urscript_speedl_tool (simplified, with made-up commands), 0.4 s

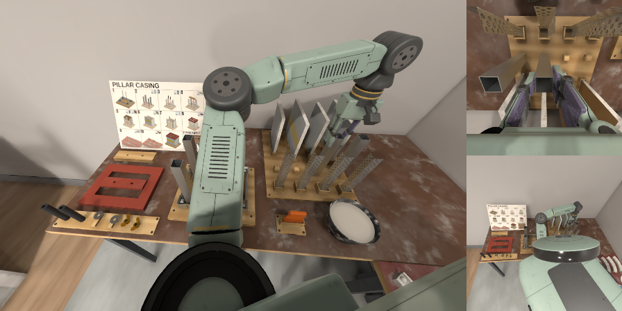R 338 342 394, 0 100 0, -100 0 7, 27. Base. Head -17 47. Camera 528, 0 73 68, 100 0 0

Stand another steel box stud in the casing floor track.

speedl(in_tool([-0.001, 0.009, -0.131, 0.00, 0.00, 0.00]), a=5)
rq_move(224)
set_base([0.000, 0.000, 0.000])
set_head([0.00, 0.00])
